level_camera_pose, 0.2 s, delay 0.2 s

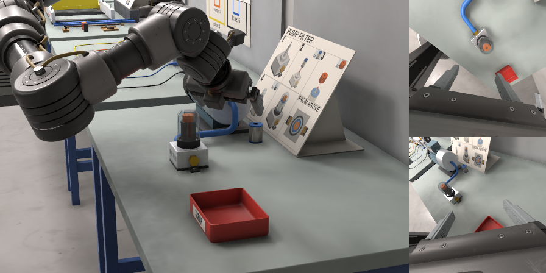R 48 363 1304, 25 63 74, 93 7 -37, 110. L -98 326 1611, 5 97 -25, 79 -20 -58, 83. Base. Camera 596, 0 31 95, 100 1 0
R512591576525563574593507463110 L476581653505597475579480442083 B500500500

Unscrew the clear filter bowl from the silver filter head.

L488601647500600498552499415076
